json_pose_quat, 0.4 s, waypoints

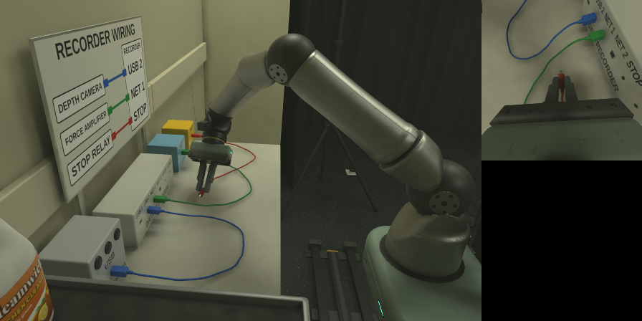R 546 -187 45, 11 66 -74, 99 -17 0, 11. Base. Camera 367 643 537, 9 -90 -44, -99 -10 2
{"arm": {"position": [0.546, -0.187, 0.045], "rotation": [0.231, -0.713, -0.602, -0.274], "gripper": 0.011}, "base": [0.000, 0.000, 0.000]}

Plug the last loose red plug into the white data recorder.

{"arm": {"position": [0.556, -0.190, 0.047], "rotation": [0.190, -0.793, -0.491, -0.305], "gripper": 0.000}}
